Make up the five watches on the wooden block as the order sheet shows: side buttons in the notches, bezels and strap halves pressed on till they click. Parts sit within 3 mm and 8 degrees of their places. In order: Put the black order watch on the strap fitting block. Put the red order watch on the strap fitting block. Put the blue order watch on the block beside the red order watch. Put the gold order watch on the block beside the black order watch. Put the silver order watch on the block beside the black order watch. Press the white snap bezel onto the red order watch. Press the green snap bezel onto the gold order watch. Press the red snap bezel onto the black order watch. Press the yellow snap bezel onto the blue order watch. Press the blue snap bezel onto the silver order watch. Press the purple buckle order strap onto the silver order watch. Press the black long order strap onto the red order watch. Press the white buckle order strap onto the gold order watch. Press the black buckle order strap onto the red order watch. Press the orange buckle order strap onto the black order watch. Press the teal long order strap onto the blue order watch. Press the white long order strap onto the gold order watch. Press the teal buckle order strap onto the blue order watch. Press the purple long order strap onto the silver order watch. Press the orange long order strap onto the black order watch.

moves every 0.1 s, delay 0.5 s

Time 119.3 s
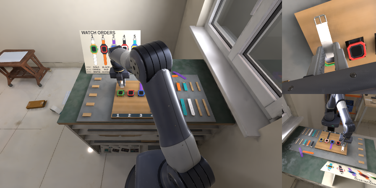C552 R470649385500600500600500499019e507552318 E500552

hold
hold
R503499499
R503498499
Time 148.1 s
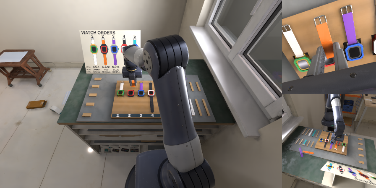C552 R487648386500600500600500500019e516547317 E500552

hold
hold
R502499499
R502499500
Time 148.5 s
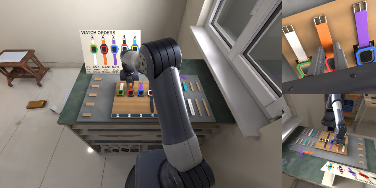C552 R485653386500600500600500499019e513550319 E500552

hold
hold
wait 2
R501503499
R501508499
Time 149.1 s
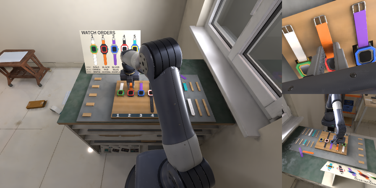C552 R485653386500600500600500499019e513550319 E500552

R501510499
R501508499
R501505499
R501504499
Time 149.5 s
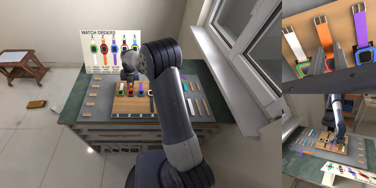C552 R485654386500600500600500499019e513550319 E500552

R501500499
R501497499
hold
R501497499
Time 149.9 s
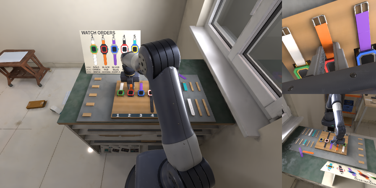C552 R485657386500600500600500499019e513552321 E500552

hold
hold
R501500499
R501501499500499500500
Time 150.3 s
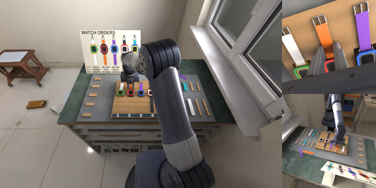C552 R485656386500600500600500499019e513551320 E500552

R501501499
R500500499500499500500
hold
hold
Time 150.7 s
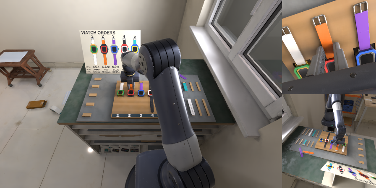C552 R485656386500600500600500499019e513551320 E500552

hold
hold
R501500499500500500519
hold
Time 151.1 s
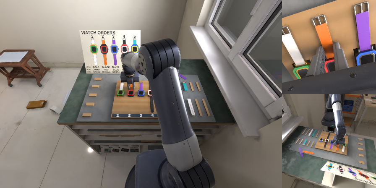C552 R485657386500600500600500501019e513551320 E500552

hold
hold
hold
hold
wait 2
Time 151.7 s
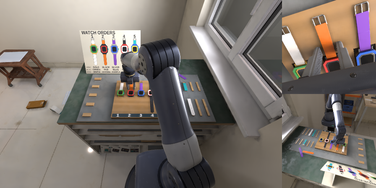C552 R485657386500600500600500501035e513551320 E500552

R504488498
R511477496
R530480491
R548492486
R558497483
R559498482500501500500
R560499482
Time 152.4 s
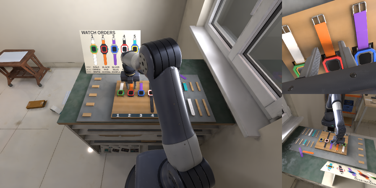C552 R486653385500600500600500501038e513551320 E500552

R561499482
R561499482500500500500
R560499482
R559500482
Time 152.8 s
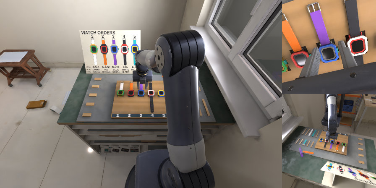C552 R507650379500600500600500500038e523543314 E500552

R559500482500501499500
R554500484
R547499486
R537501489
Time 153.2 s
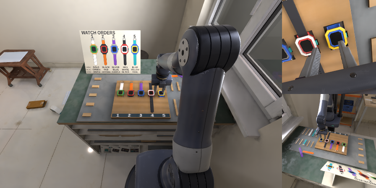C552 R533650371499600500600501500038e535537308 E500552

R527502492
R514502496
hold
hold
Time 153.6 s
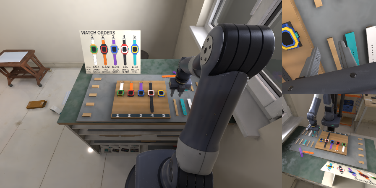C552 R557650364499600500600501499038e545534303 E500552

hold
hold
hold
hold
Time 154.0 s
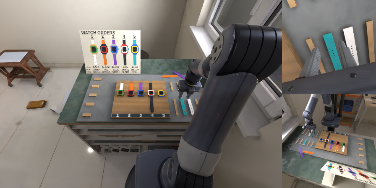C552 R566651361500600500600500499038e550534302 E500552

R499500500
hold
R500500499
hold
R501502499500500500496
R501512499
R501521498
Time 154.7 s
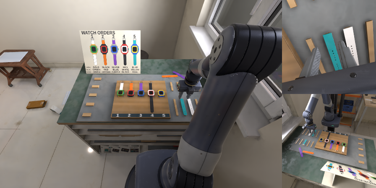C552 R566651361500600500600500499038e550534302 E500552

R501521499
R501515499
hold
R500501499
hold
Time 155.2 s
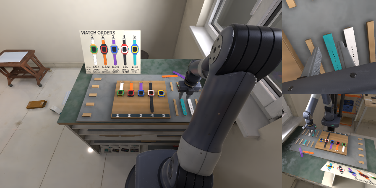C552 R566653361500600500600500499034e550535303 E500552

hold
R500500500501500500477
hold
R500499499
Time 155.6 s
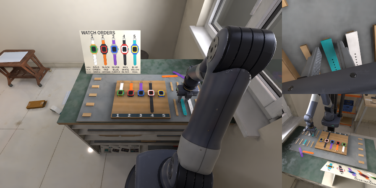C552 R567660361500600500600500499034e552538307 E500552

hold
hold
hold
hold
hold
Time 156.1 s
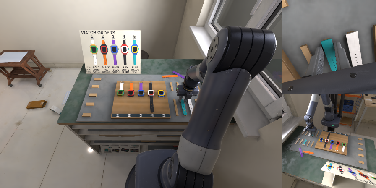C552 R567660361500600501600500499020e552538307 E500552

R500490500
R500479500
R500475499
R501473499
R500464500
R495458499
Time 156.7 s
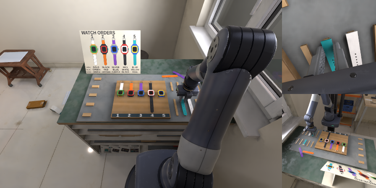C552 R567660361500600501600500499019e551537307 E500552

R474467496499500500500
R452482493
R441493492
R442499492
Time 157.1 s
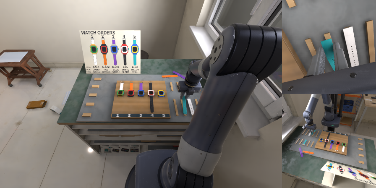C552 R567650361500600501600500499019e550534301 E500552

R453508493
R467516496
R483522501
R495524506
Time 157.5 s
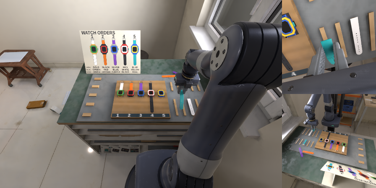C552 R556636360501600500600499499019e544529291 E500552

R500523510500500501500
R501521512
R501518511
R501514509
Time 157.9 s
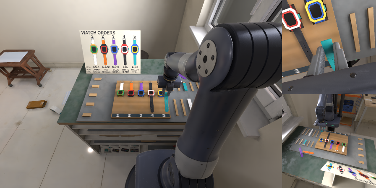C552 R535639357501600500600499499019e537529291 E500552

R501507504
hold
hold
R500499500
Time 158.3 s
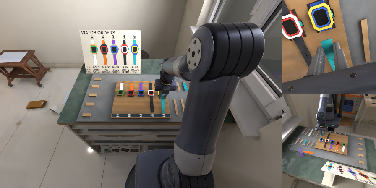C552 R534650361500600500600500499019e537533300 E500552

hold
hold
hold
R501504499
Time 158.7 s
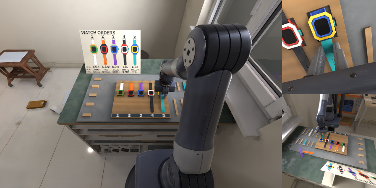C552 R534654364500600500600500499019e537535304 E500552

R501508498
R501510498
R501509499
hold
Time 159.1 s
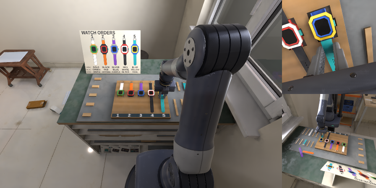C552 R534653364500600500600500499019e537535304 E500552

R501504499500500499500
R501500500
R501497500
R501496500
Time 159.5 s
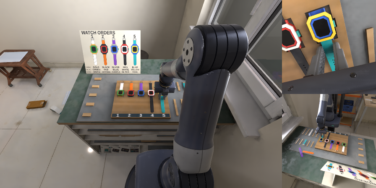C552 R534656364500600500600500499019e537536306 E500552

hold
hold
hold
hold
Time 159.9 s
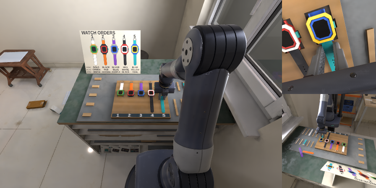C552 R534657364501600500600499499019e536536306 E500552

hold
R500501499
R501503499
hold
